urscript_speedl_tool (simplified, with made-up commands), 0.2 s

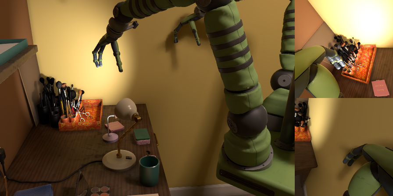R 212 271 1458, 0 100 0, -78 0 62, 118, tips 15 -28 141, 23 110 144, 6 110 144. L -158 315 1129, 0 100 0, 77 0 -64, 117, tips 15 25 142, 23 -107 144, 6 -107 144. Camera 765, 0 38 93, 100 -1 0

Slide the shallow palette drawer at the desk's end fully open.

right: speedl(in_tool([0.000, 0.000, 0.000, 0.00, 0.00, 0.00]), a=5)
right: rq_move(0)
right: set_thumb([0.000, 0.000, 0.000])
right: set_index([0.000, 0.000, 0.000])
right: set_middle([0.000, 0.000, 0.000])
left: speedl(in_tool([0.090, 0.043, 0.057, 0.00, -0.07, 0.55]), a=5)
left: rq_move(46)
left: set_thumb([0.001, -0.027, 0.005])
left: set_index([0.000, 0.037, 0.000])
left: set_middle([0.000, 0.036, 0.000])
